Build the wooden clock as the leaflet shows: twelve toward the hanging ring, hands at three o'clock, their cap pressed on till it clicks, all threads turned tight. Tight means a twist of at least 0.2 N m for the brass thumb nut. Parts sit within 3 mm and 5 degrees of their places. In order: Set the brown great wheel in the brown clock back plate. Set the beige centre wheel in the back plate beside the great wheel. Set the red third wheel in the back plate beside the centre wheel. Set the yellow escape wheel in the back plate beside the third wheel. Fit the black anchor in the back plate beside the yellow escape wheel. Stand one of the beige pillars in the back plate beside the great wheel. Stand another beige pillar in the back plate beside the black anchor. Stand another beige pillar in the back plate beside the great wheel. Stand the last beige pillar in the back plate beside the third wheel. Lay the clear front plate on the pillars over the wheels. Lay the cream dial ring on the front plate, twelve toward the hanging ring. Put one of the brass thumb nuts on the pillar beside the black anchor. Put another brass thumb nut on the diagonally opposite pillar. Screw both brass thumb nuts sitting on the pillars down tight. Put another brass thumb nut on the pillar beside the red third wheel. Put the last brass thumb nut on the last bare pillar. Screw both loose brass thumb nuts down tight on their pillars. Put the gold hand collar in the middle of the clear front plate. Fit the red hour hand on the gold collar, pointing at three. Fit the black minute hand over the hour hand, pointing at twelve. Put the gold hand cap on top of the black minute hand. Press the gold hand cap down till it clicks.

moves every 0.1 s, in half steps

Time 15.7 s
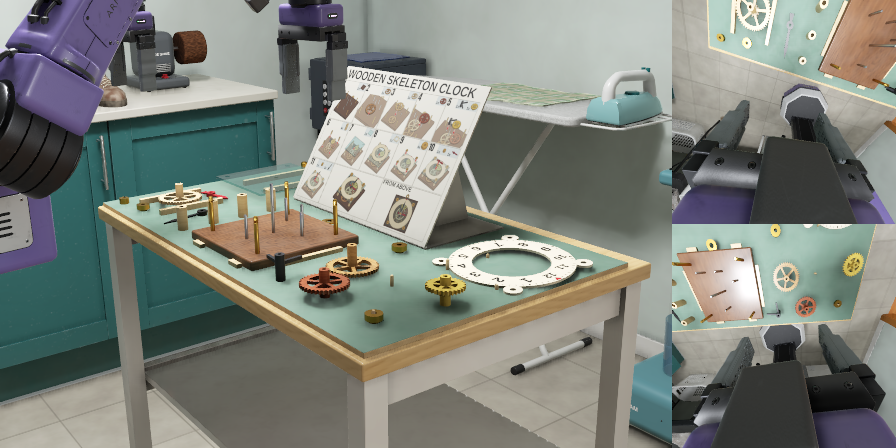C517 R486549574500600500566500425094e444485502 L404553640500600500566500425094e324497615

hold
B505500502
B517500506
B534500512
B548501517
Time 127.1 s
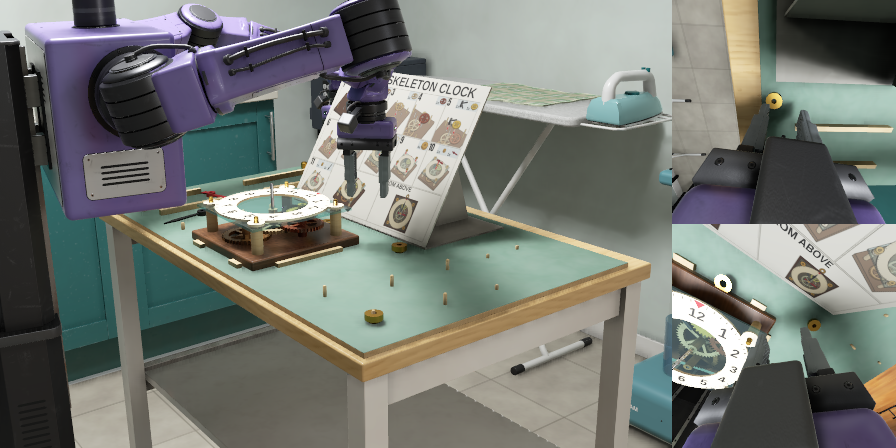C517 R510599609500600500596500474046e506523528 L503611722508598483410499456041e426534695

R579566435498564499500
R553562456498552500500
R531554474498538500500
R514536488
hold
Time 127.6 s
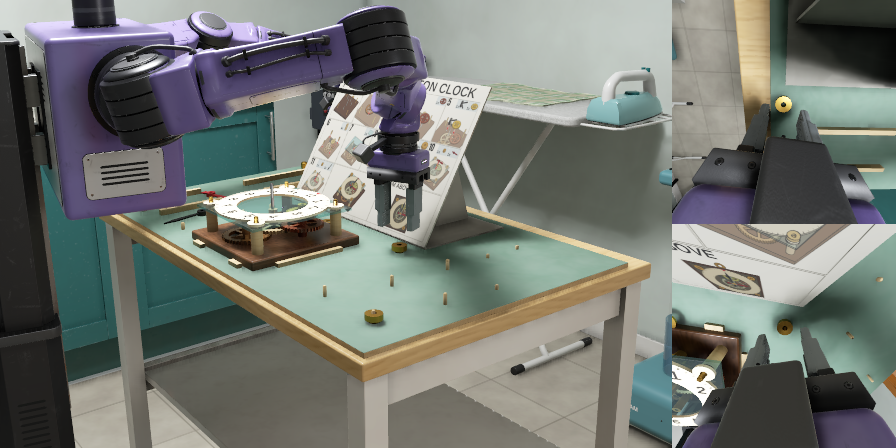C517 R520610601500600499583500444046e507526523 L506611723509598482410500456041e430537693

hold
hold
hold
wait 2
L501508498
L503518495
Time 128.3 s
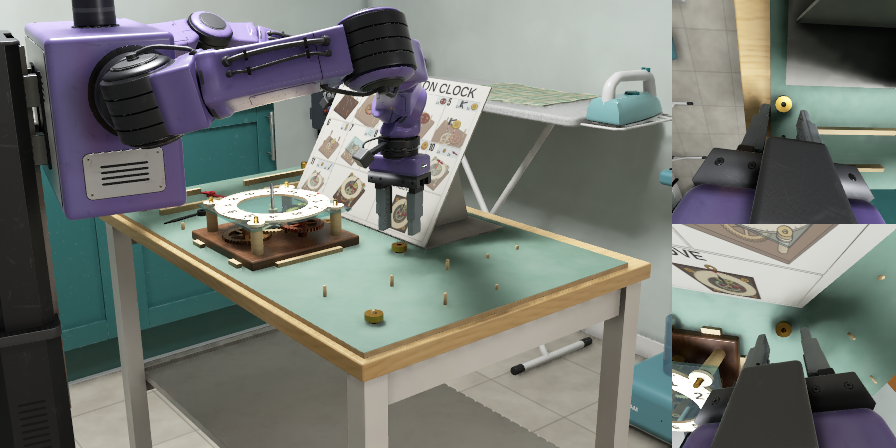C517 R520611600500600499582500443046e507527523 L506611723509598482410500455041e430537693

L504532493502498500500
L504542491
L504542491
L502538493
L503524495
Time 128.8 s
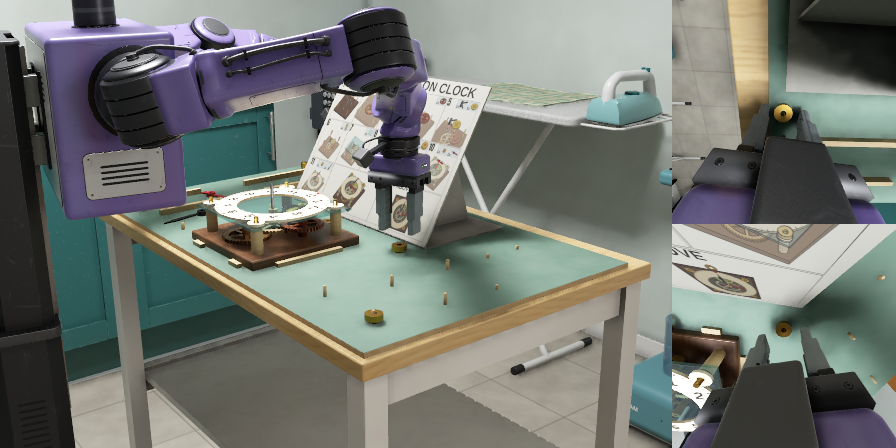C517 R520611600500600499582500443046e507527523 L507618722509598483411500455041e431540692

hold
hold
hold
L500500500500500498460
hold
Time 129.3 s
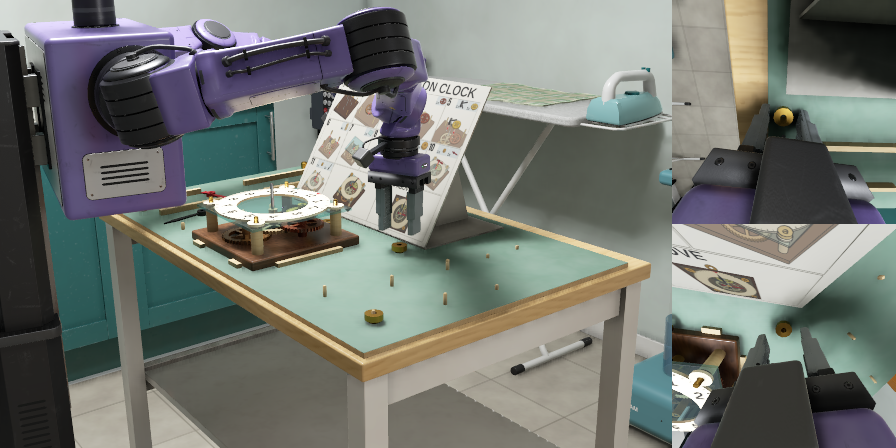C517 R520611600500600499582500443046e507527523 L507620721509598483411500455040e432541692

hold
L500498500500500500500
L500496500
L500486500
L495472497
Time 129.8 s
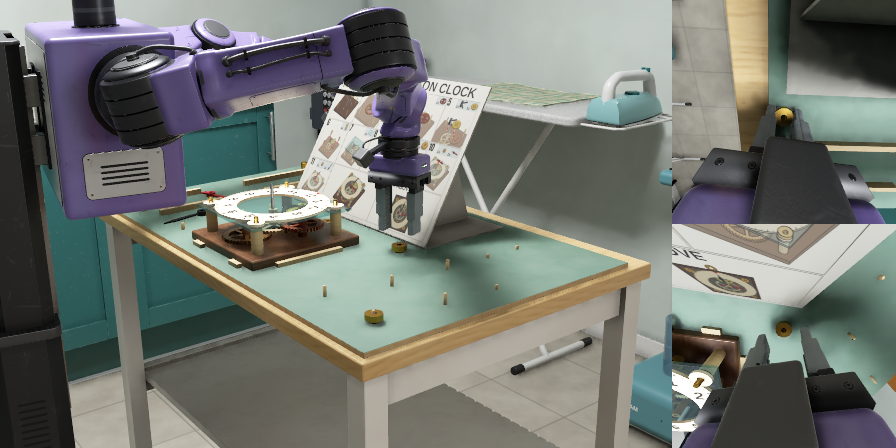C517 R520611600500600499582500443046e507527523 L507619721509598483411501455024e431541692

L470462487500494500500
L438456474500488500500
L411454464500482500500e377428561
L395454456498480500500
L388456447498480500500
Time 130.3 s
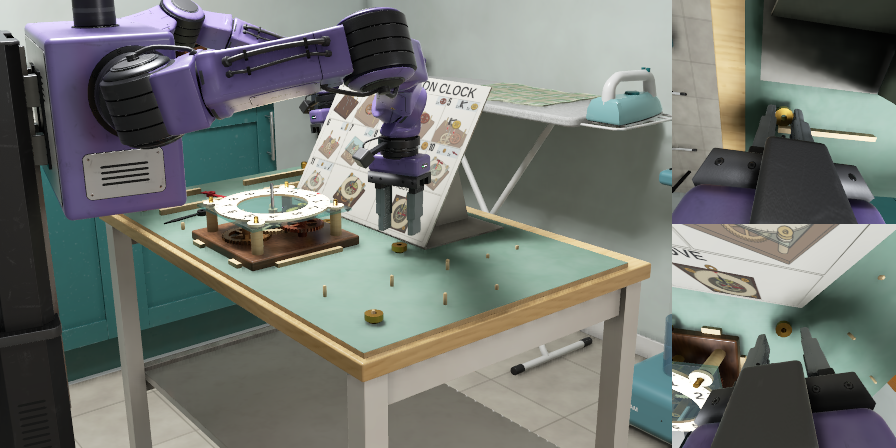C517 R520611600500600499582500443046e507527523 L494611717511598485415501447024e416529700

L386456439498478500500
L385458433498476500500
L386458429498474500500
L405456422496468501500
L430454416498462500500e396520503
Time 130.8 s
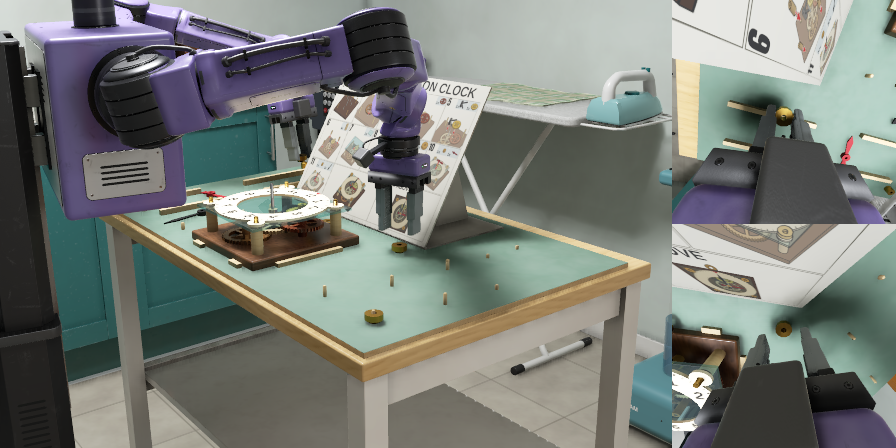C517 R520611600500600499582500443046e507527523 L474602704515598486426502433024e388525705

L450458405499454502500
L458464397499452502500
L465468389499450502500
L470470384498448500500
L477470382498448500500
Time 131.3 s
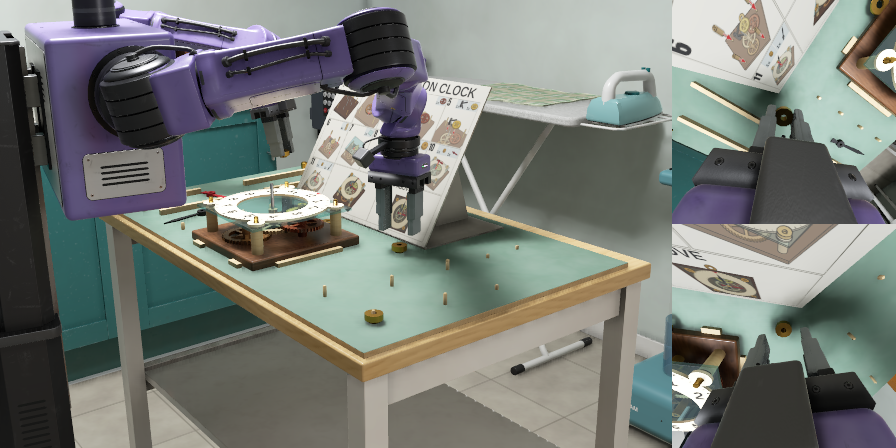C517 R520611600500600499582500443046e507527523 L466596685518598491450501413024e375528704

L488472382500448500500
L500472381500450500500
L508472381500450500500e562418485
L516474381498448500500e580406474
R500500500 L522474379498448500500e594398463
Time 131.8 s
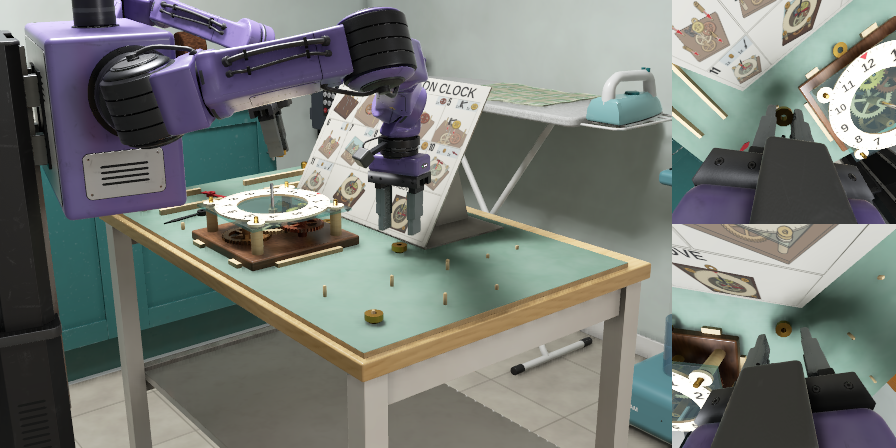C517 R520611600500600499582500443046e507527523 L467590662520598498482501402024e383517702

L524478387498452499500
L524482397498456499500
L518496423498466499500
L511510452498474499500
L505514476
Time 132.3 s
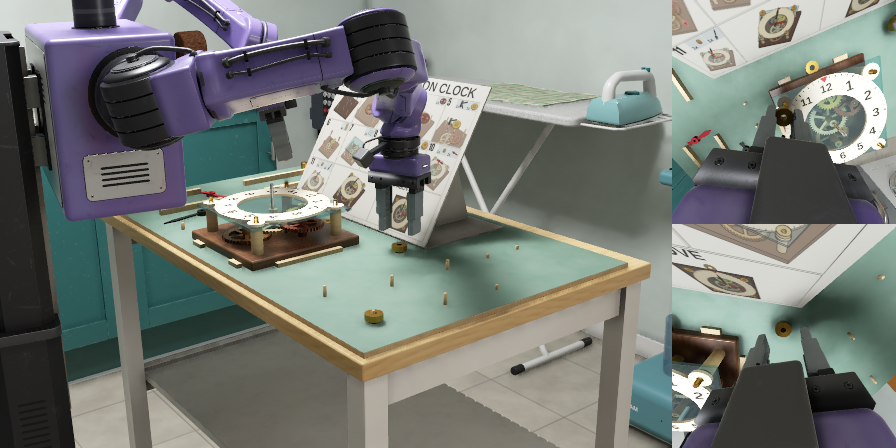C517 R520611600500600499582500443046e507527523 L470589646520598502507501400024e399501693

hold
hold
hold
hold
hold
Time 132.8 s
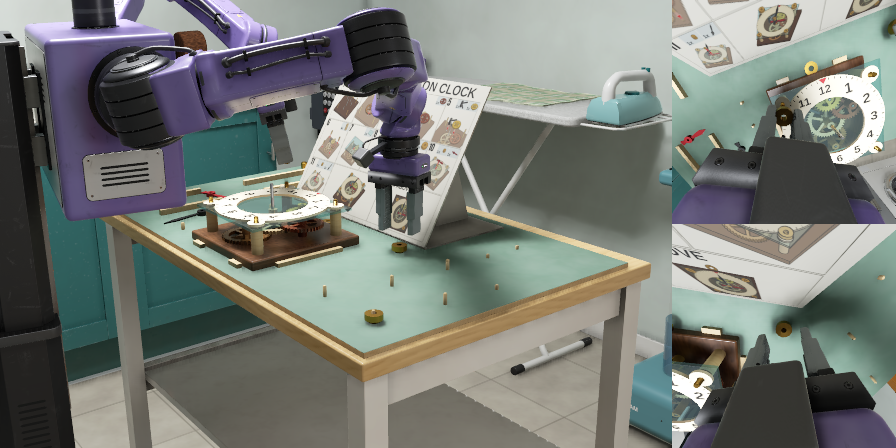C517 R520611600500600499582500443046e507527523 L470590646521598502509500400024e400500693

hold
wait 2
L500510500
L500520500500500502500
L500530502
L500534502
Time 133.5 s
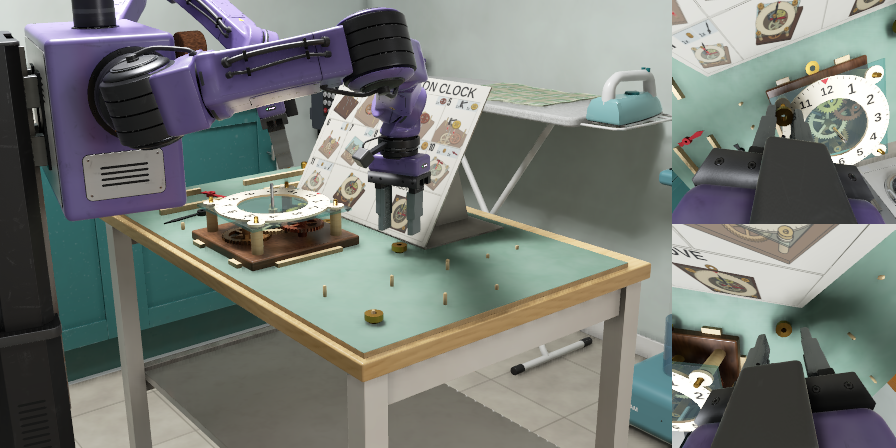C517 R520611600500600499582500443046e507527523 L471593646520598502509500400024e402500692

L500536502e518514506
L498534500
L498530500
L498524500
L500520500
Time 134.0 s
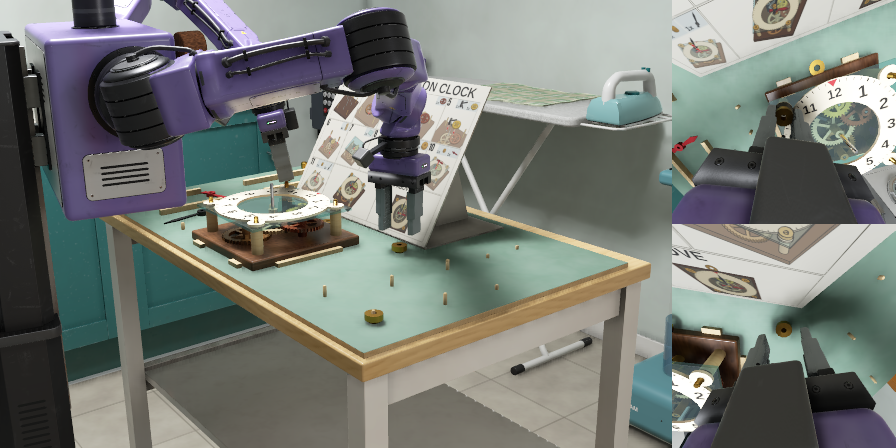C517 R520611600500600499582500443046e507527523 L470599646520598502509500400024e405502693

L500516500
L500510500
hold
hold
L500500500500500500500
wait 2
R500508500502500500500
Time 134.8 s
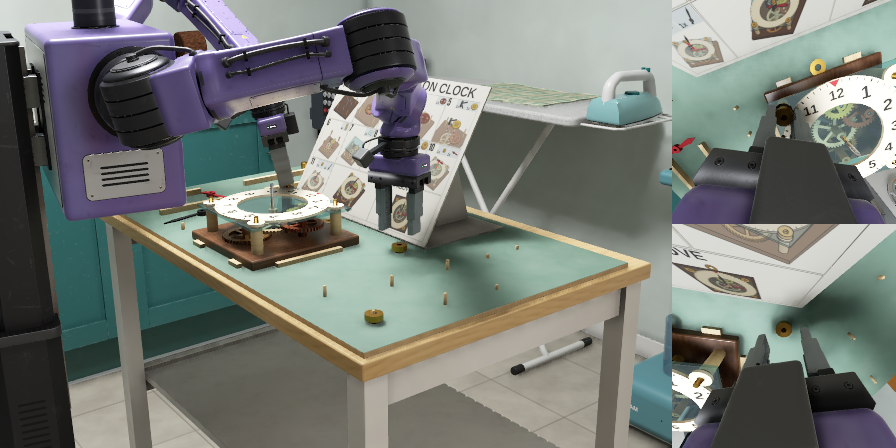C517 R520611600500600499582500443046e507527523 L470600646520598502509500400024e406503693

R500518500
R500534500
R500544502e504524507
R500544502e504528509
R499538502
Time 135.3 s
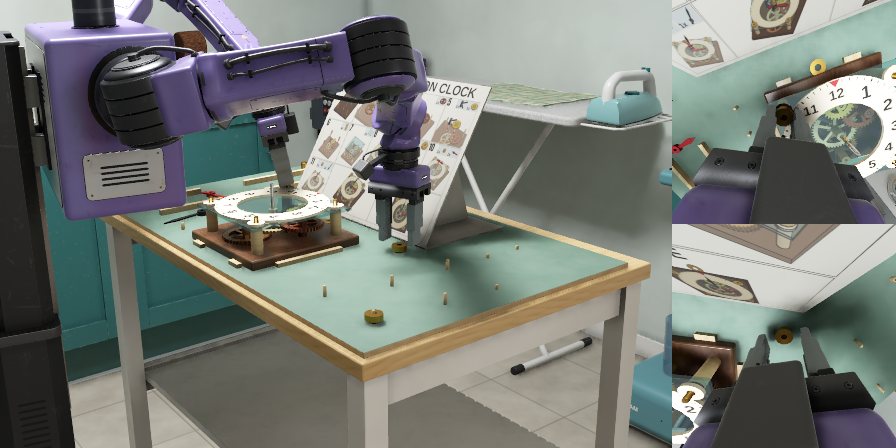C517 R520617601500600500582500443046e508530524 L470600646520598502509500400024e406503693

R500524500
hold
hold
hold
R500500500500500500460 L500500500500500500516
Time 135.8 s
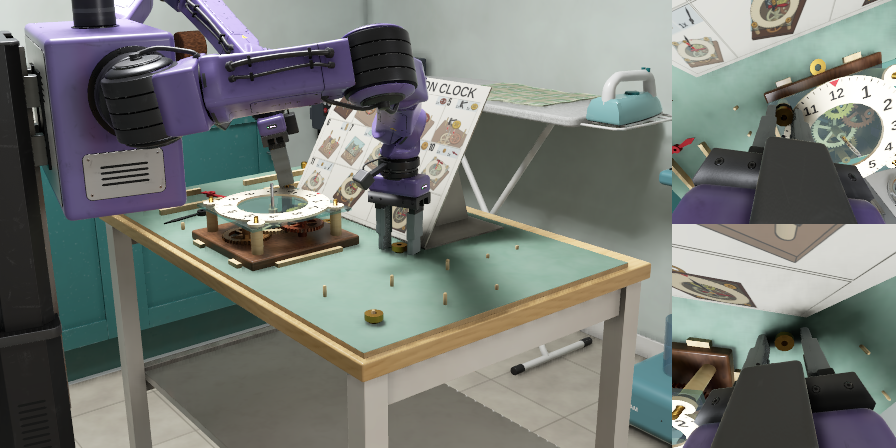C517 R520620601500600500582500443046e508532524 L470600646520598502509500400024e406503693

R500500500500500500460
R500500500500500500475
hold
R500498500 L500498500
R500484500 L500488500
R498466500 L500474500
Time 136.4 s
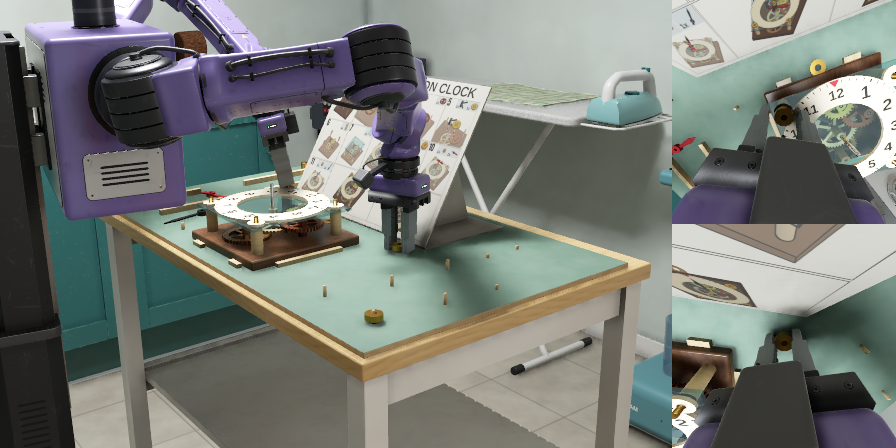C517 R520619601500600500582500443024e508532524 L471600646520598502509500400040e406503693

R483438498 L500460500
R461418493e492452475 L500452500500500502503
R427414487e489444470 L500460500498500511500
R394422480e487444470 L500472500498500519500
R371436476e485442471 L502486500496500528500
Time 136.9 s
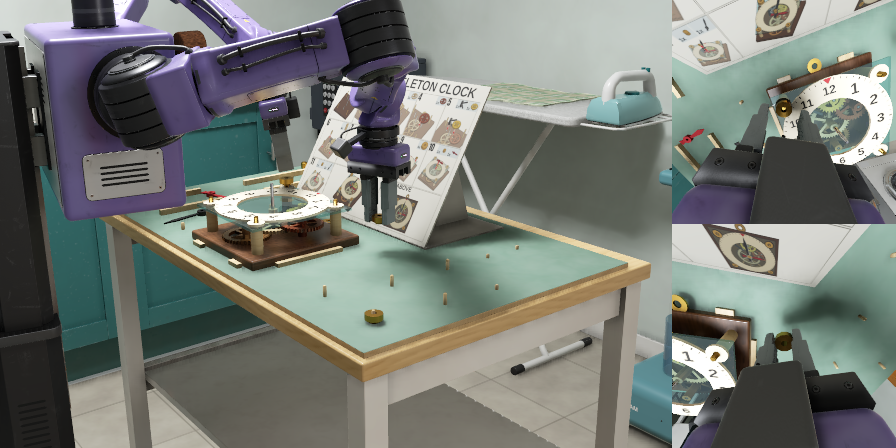C517 R510605599501600501582500443024e506523520 L471593646514599502509500400043e404500692

R358444475e483442480 L502492500497500530500
R354446474e480442486 L502502500496500526500
R351448472e478442495 L500508498498500519500
R349448473e476442502 L498510499498500511500
R351448472e473440509
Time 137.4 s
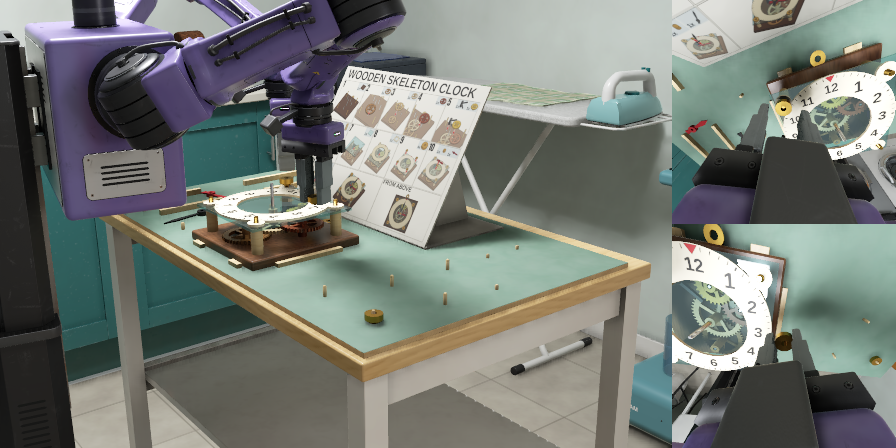C517 R485596595501600501582500443024e503512517 L471593646500600500509500400043e410500690

R358450473e471442515 L498504500
R371456476e472446519
R401478481e480464521
R431498488
R463510493
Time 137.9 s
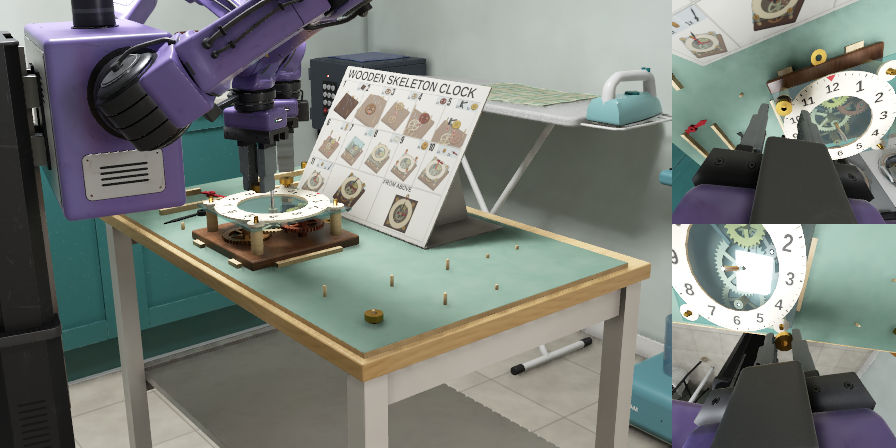C517 R462589590501600500582500443024e498503521 L470594646500600500509500400043e410500690

hold
hold
hold
hold
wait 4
R498510500
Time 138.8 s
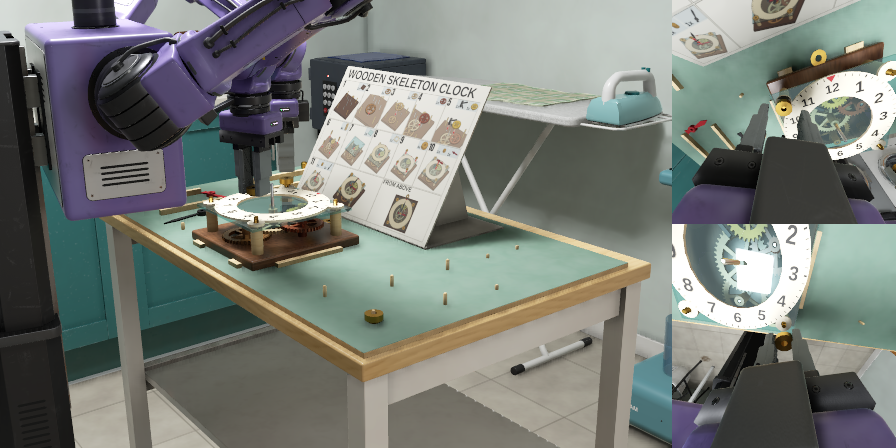C517 R461590590500600500582500443024e498503522 L471594646500600500509500400043e410500690

R498520500
R500530500
R500534500
R500536500
R500534500
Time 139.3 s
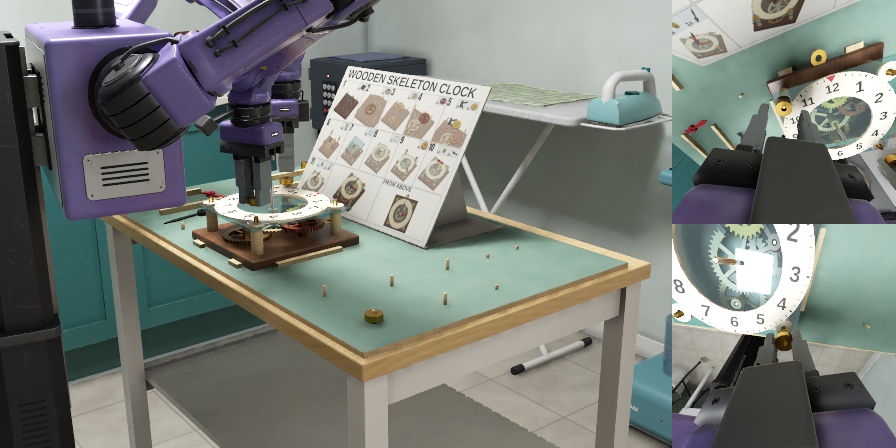C517 R461595590500600500582500443024e499504525 L471594646500600500509500400043e410500690

R500530500e509518512
R500524500
R500520500
R500516500
hold
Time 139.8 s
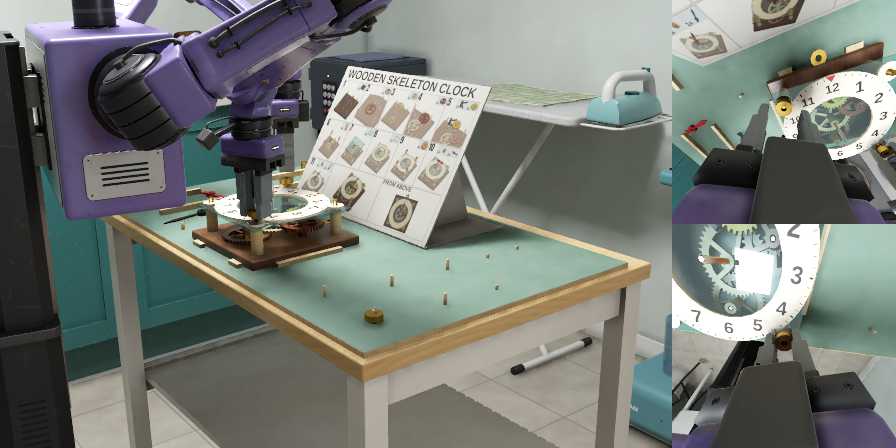C517 R461600590500600500582500443024e500507527 L471594646500600500509500400043e410500690

hold
hold
hold
R500500500500500500504 L500514500
L500526500500500500497
L498538499e519516504
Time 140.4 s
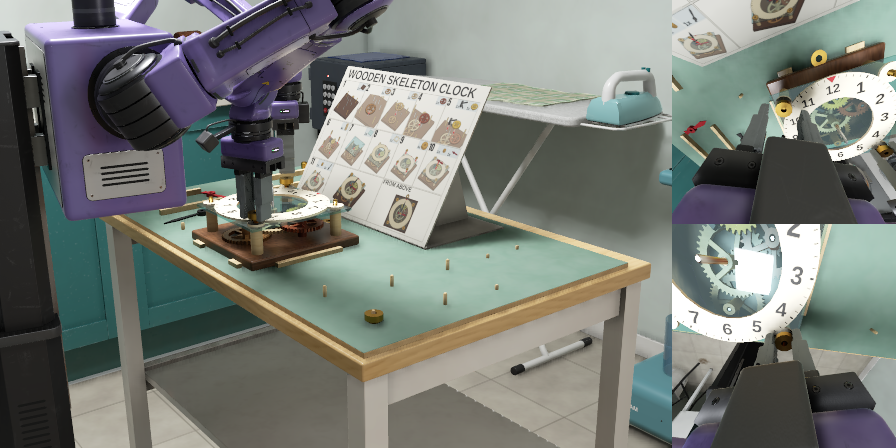C517 R461601590500600500582500443024e500507527 L471595646500600500509500400040e411501690

L500540498
L498532499
L500520500500500500460
L500508500
hold
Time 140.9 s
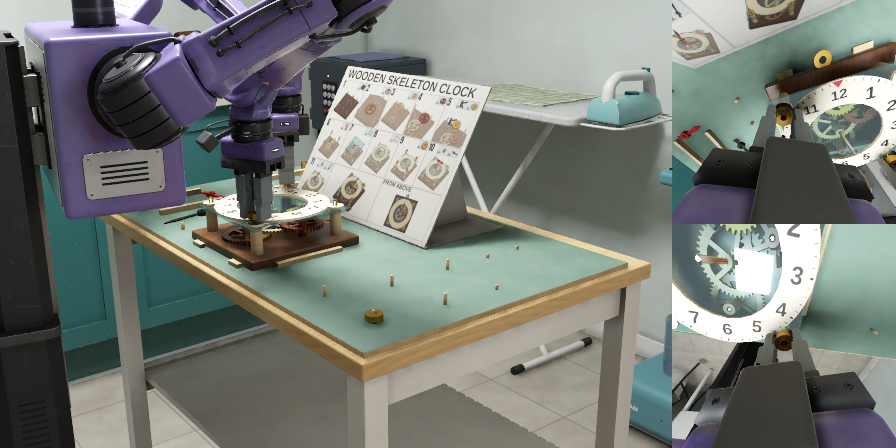C517 R461601590500600500582500443024e500507527 L471600646500600500509500400024e413502690

L500504500500500500500
R500500500500504500500 L500504500500508500494
R500500500500518500500 L500504500500546500500
R500500500500534500500 L500504500500592500500e495534522
R500500502500546500500 L500504500500632500500
R500500502500552500500e489482505 L500504500500652500500e494554532
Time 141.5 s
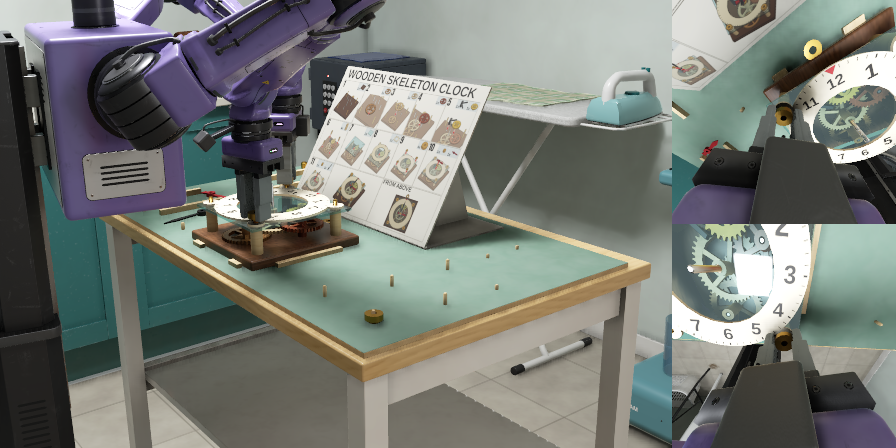C517 R461601590500600500574500433024e499505527 L470600646500600500475500403024e413506692

R500500500500556500500 L500504500500660500500
R500500500500558500500 L500504500500662500500e495552528
R500500500500558500500 L500504500500662500500
R500500500500558500500e487480507 L500504500500662500500e495548522
R500500500500556500500 L500504500500662500500
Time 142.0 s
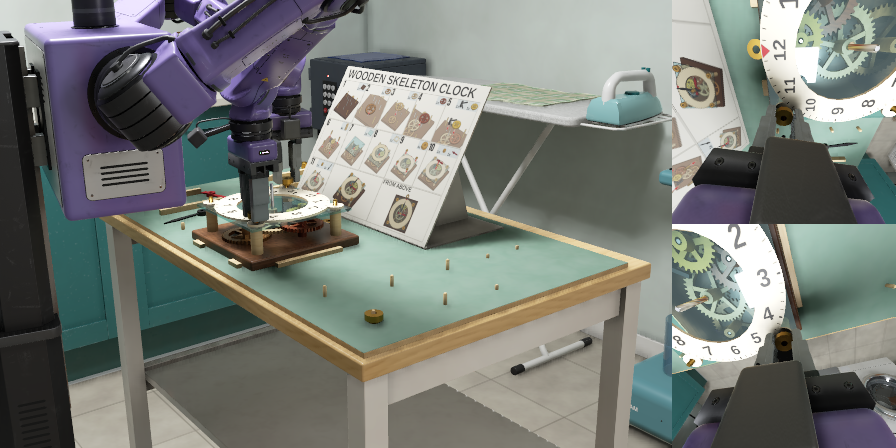C517 R461601590500600500544500410024e496501529 L470600646500600500404500473024e412515697

R500500502500556500500 L500504500500662500500
R500500502500556500500 L500504500500662500500e496544515
R500500502500556500500 L500504500500662500500
R500500502500558500500 L500504500500662500500
R500500502500556500500e482478509 L500504500500662500500e497540511
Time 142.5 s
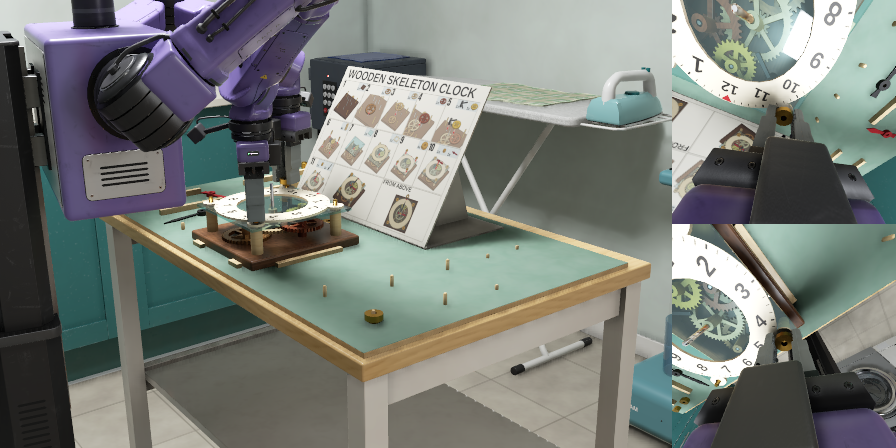C517 R461601590500600500509500400024e493497530 L470600646500600500428500570024e411522700

R500500502500558500500 L500504500500664500500
R500500502500554500500 L500504500500656500500
R500500502500540500500 L500504500500616500500
L500504500500570500500
hold
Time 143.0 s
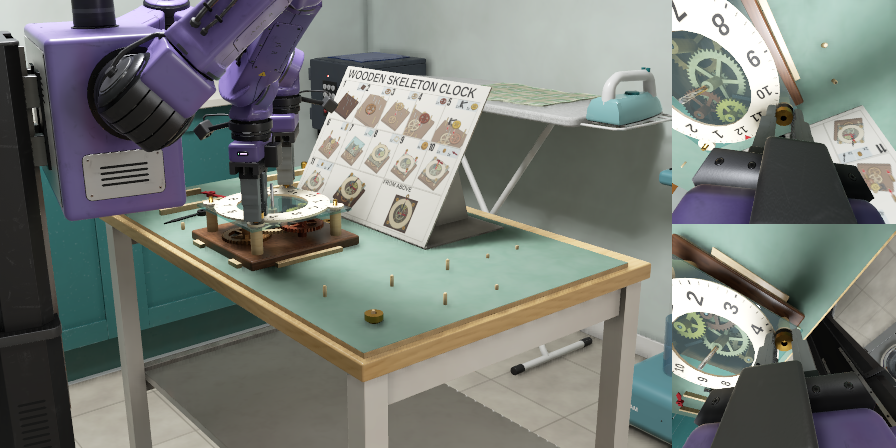C517 R461601590500600500477500403024e489493532 L470600646500600500508500600024e410527701

hold
hold
hold
L500500500
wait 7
R500500502500500500515 L500500500500500500515
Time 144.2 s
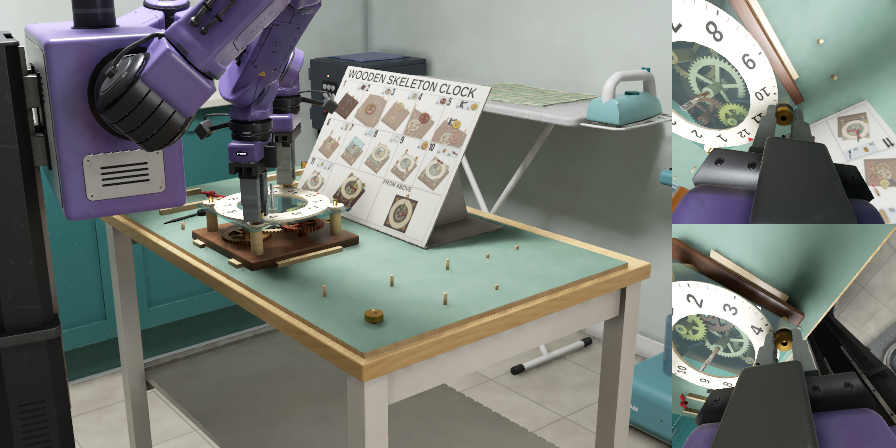C517 R461601590500600500476500403024e489493532 L470600646500600500513500599024e410527702

hold
hold
hold
hold
R500500498500468500500 L500502500500474500500
R500500498500420500500e531534484 L500504500500432500500
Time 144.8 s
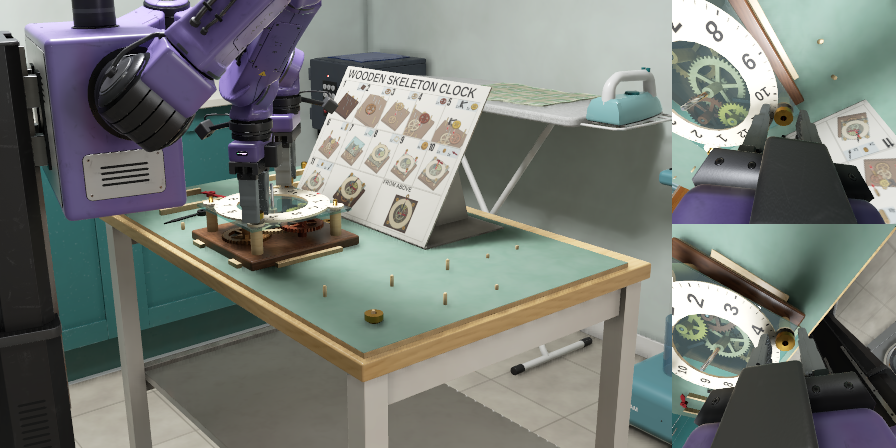C517 R461601590500600500478500403039e489493532 L470600646500600500512500599039e410527702

R500500500500374500500 L500504500500392500500
R500500500500346500500e555568474 L502502500500368500500
R500500500500334500500 L502500500500358500500e506472490
R500500500500330500500 L500500500500354500500
R500500500500330500500e542572479 L500500500498352500500
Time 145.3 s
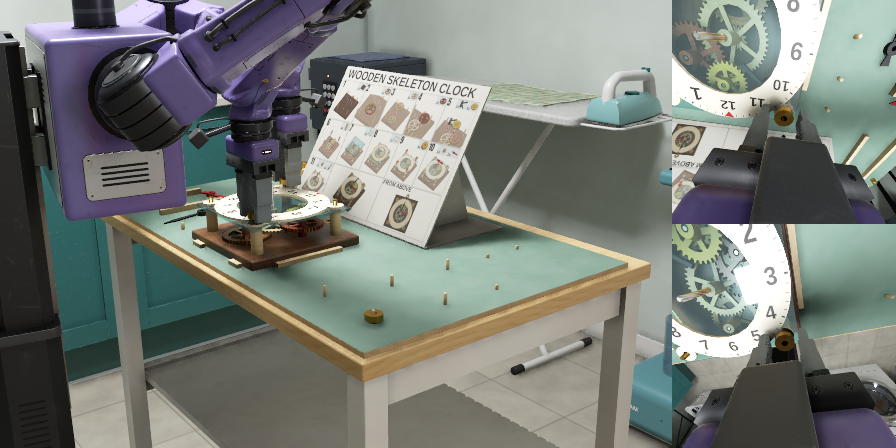C517 R461601590500600500565500424039e498504528 L471601646500600500438500578039e411522700

R500500500500330500500 L498500500498352500500
R500500500500330500500e533570482 L500500500500352500500e505466488
R500500500500330500500 L500500500500352500500
R500500500500328500500e527572485 L500500498500352500500
R500500500500328500500 L500500500500352500500
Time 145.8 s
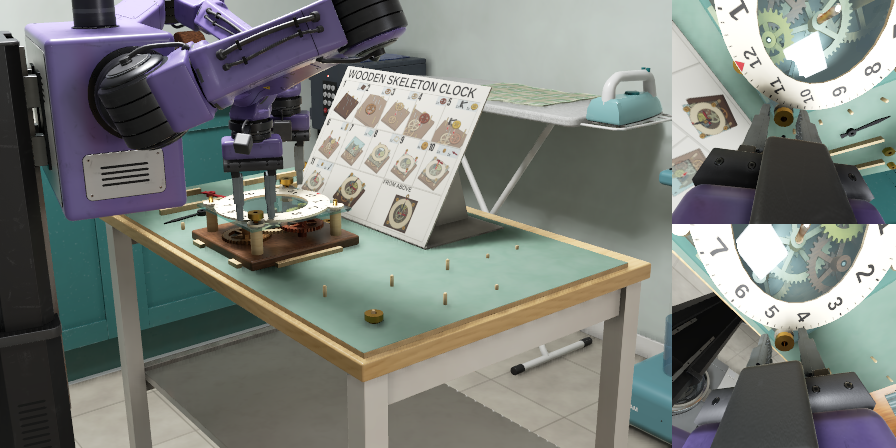C517 R461601590500600500597500525039e504517525 L471601646500600500400500493039e412515698

R500500500500328500500e519568487 L500500500500352500500e505460480
R500500500500330500500 L500498500500352500500
R500502500500330500500e514564490 L500498500500352500500e506460476
R500502500502330500500 L500498500500352500500
R500500500502330500500e510566491 L500500500500354500500e507456471
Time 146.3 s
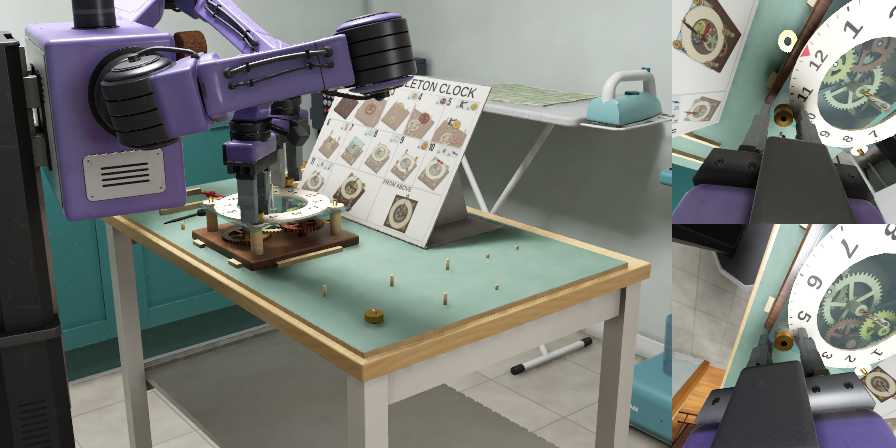C517 R461601590500600500520500598039e508529523 L470601646500600500450500414039e413507693

R500500500502328500500 L500500500500352500500
R500500500500328500500e505564495 L500500500500354500500e509452463
R500500500500328500500 L500500500500352500500
R500500500500344500500e502558493 L500500500500376500500
R500500500500368500461 L500500500500410500461
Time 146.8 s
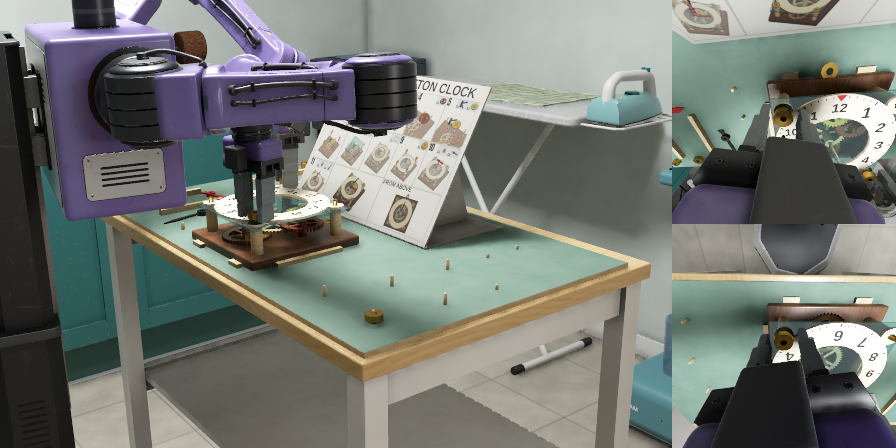C517 R461601590500600500421500561039e509540522 L470601646500600500541500409039e415498686

R500500500502406500500 L500500500500448500500
hold
R500500500502474500500
R500500500500492500494 L500500500500498500494
R500500500500526500500e500494500 L500500500500524500500e496514515
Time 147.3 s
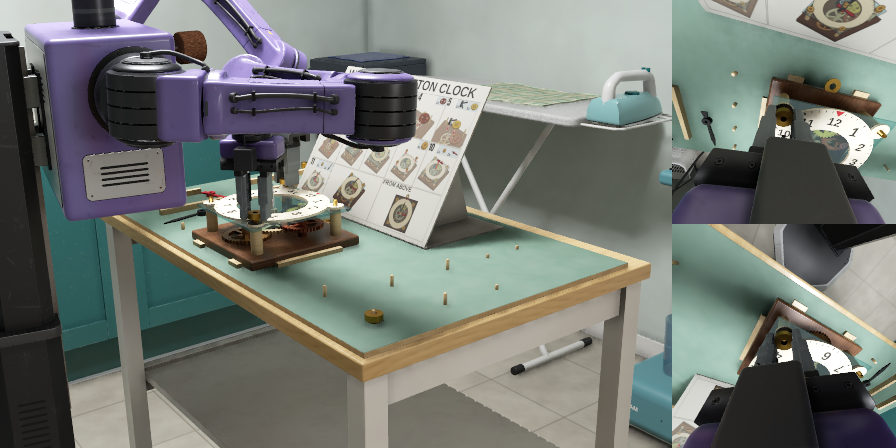C517 R461601590500600500403500524024e508544521 L471601646500600500561501420024e415495683

R500500500500576500500 L500500500500564500500
R500500500500620500500e500462502 L500500500500600500500
R500500500500648500500 L500500500498624500500e490548544
R500500500500658500500 L500500500500632500500
R500500500500662500500e496444507 L500500500498634500500e489552540
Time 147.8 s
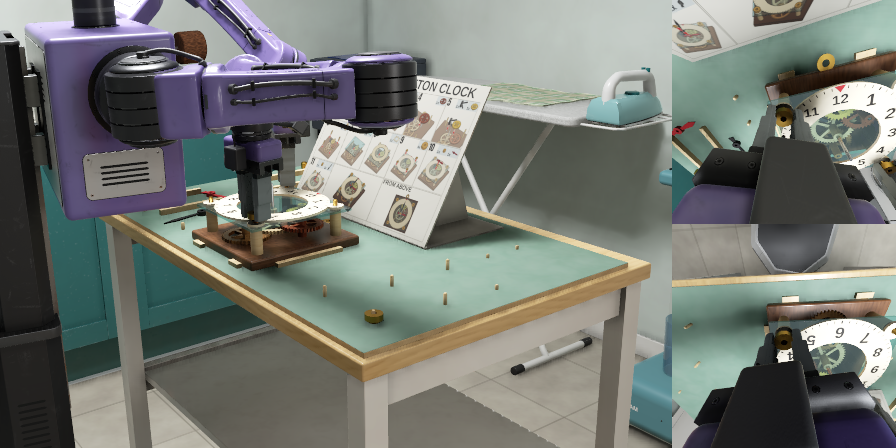C517 R461601590500600500440500580024e508538522 L471601646500600500508500400024e414501689

R498500500500664500500 L500500500500636500500
R498500500500664500500e494444510 L500500500500636500500e492550533
R498500500500664500500 L500500500500636500500
R499500502500664500500e490448511 L500500500500636500500
R499500502500664500500 L500500500500636500500
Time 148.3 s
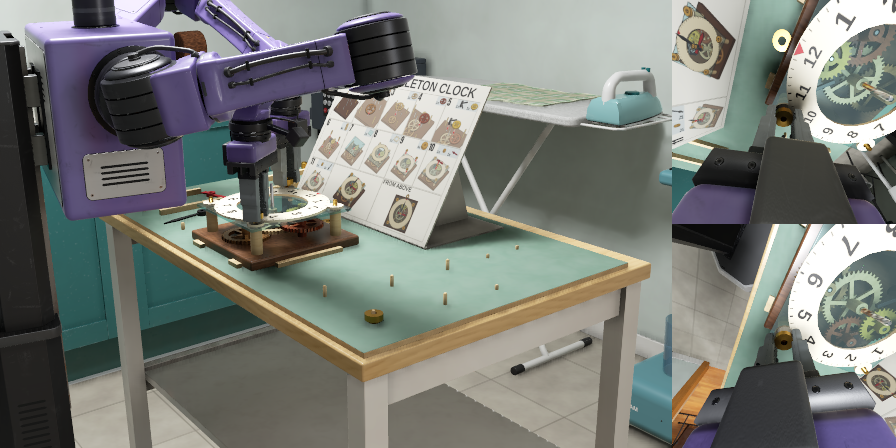C517 R461601590500600500541500591024e507526523 L471601646500600500427500431024e413510695

R499500502500664502500e484444510 L500500500500636500500e495542520
R499500502500664502500 L500500500500636500500
R500500502500664502500e480440509 L500500500500636500500
R501500504500664500500e477440516 L500500500500636500500
R501500504500664500500 L500500500500636502500
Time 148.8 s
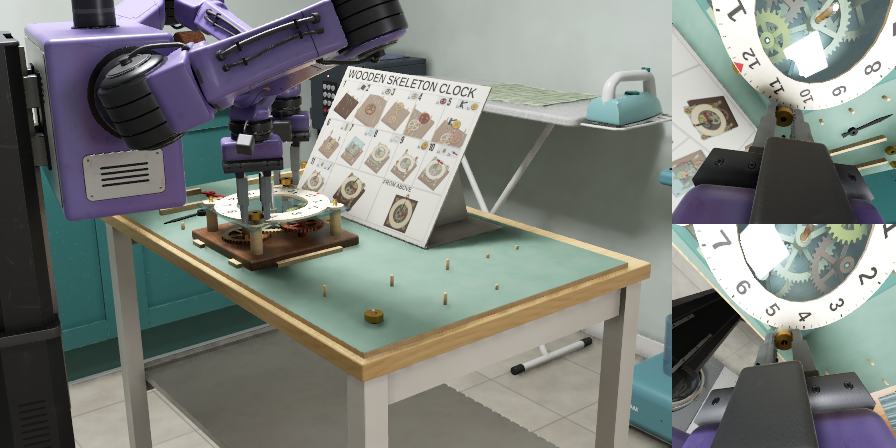C517 R460601590500600500600500507024e504515525 L471601646500600500401500513024e411517698

R501500504500664500500e471440517 L500500500500636502500e497534513
R503500503500664500500 L500500500500636502500
R503500503500664500500e463438517 L500500500500636500500
R503500503500664500500 L500500500500636500500
R502500501500664500500e456436521 L500500500500636500500
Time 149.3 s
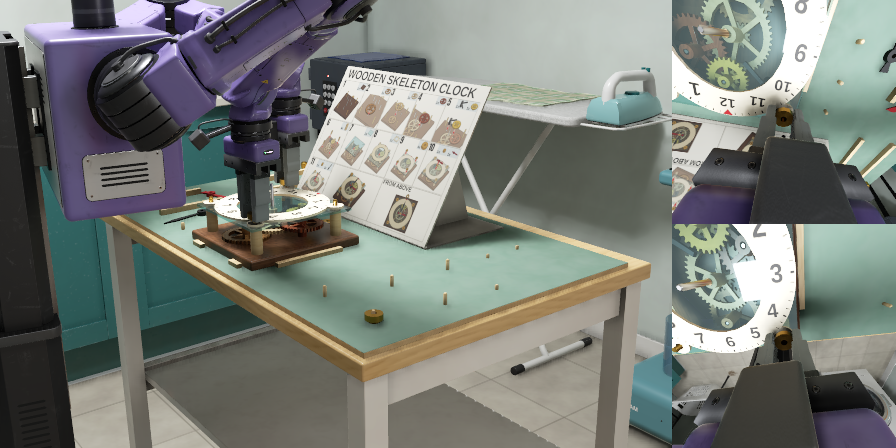C517 R460601590500600500554500416024e497503528 L471601646500600500448500585024e411523700

R502500501500664500500 L498500500500636502500e496530509
R502500501500634500500 L498500500500612502500
R504500501500588498500 L500500500500574502500
hold
hold
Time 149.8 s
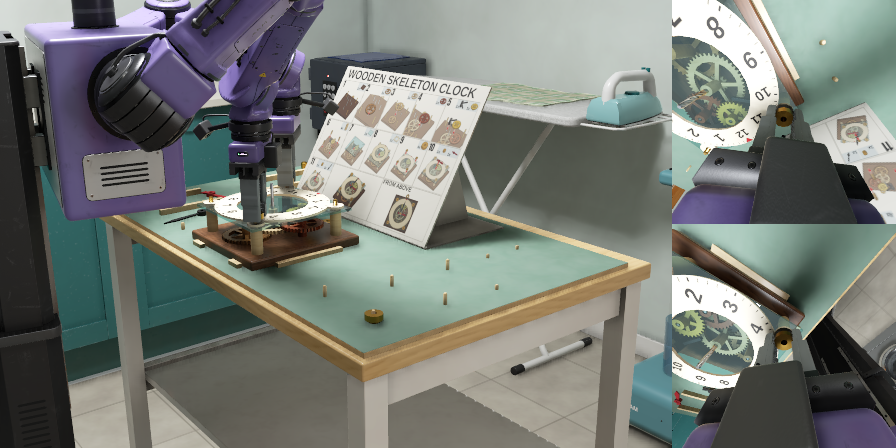C517 R460601590499600500478500402024e490494532 L471601646500600500512500599024e410528701

L500500500500504500500
hold
hold
R500500500500500500500
hold
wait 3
